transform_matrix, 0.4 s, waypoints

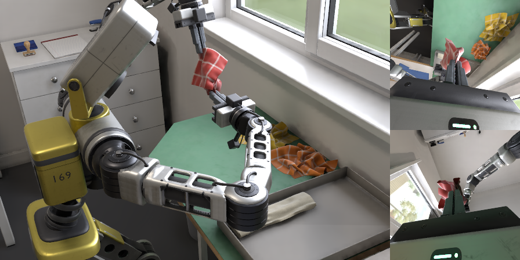R 398 -15 292, -8 99 11, -100 -8 0, 2. L 409 85 399, 3 -32 -95, 100 10 0, 3. Base. Camera -143 -1078 875, 35 79 -50, 90 -43 -5
right matrix: -0.010 -0.997 -0.078 0.398 0.110 -0.079 0.991 -0.015 -0.994 0.001 0.110 0.292; gripper: 0.002
left matrix: -0.091 0.995 0.034 0.409 0.942 0.098 -0.320 0.085 -0.322 0.003 -0.947 0.399; gripper: 0.003
base: 0.000 0.000 0.000

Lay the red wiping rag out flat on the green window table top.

right matrix: 0.014 -0.999 -0.046 0.403 -0.281 -0.048 0.959 -0.030 -0.960 0.000 -0.281 0.324; gripper: 0.004
left matrix: -0.090 0.995 0.038 0.409 0.929 0.097 -0.358 0.096 -0.360 0.003 -0.933 0.376; gripper: 0.000
